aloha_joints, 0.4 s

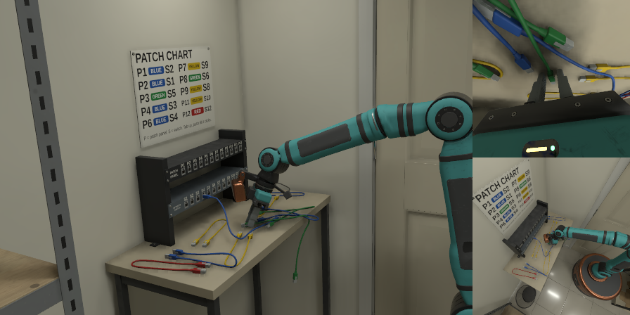R joints -9 4 107 18 50 -44, 736 164 17, 29 29 -91, -70 71 0, 23. Camera -175 1374 599, 60 -76 -23, -79 -61 -6
[-0.163, 0.072, 1.868, 0.312, 0.876, -0.776, 0.21]

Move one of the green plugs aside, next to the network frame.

[-0.162, 0.073, 1.868, 0.312, 0.876, -0.776, 0.02]
